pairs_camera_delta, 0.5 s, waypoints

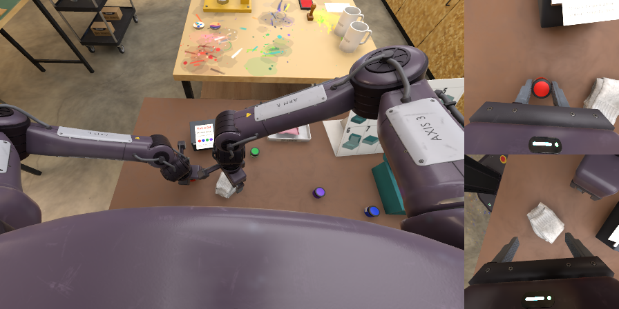R -5 84 675, 0 45 90, -53 -76 38, 96. L -164 82 758, 2 21 98, 100 4 -3, 39. Base. Camera 740, 0 -45 -89

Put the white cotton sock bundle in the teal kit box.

R: position x=+0 y=+0 z=+2 rotation rx=-0.1 ry=-2.9 rz=-6.0 grip=+4 | L: position x=+0 y=-9 z=-16 rotation rx=-0.2 ry=-0.2 rz=+0.1 grip=-39 | base forward=+0 left=+0 turn_left=+0.0
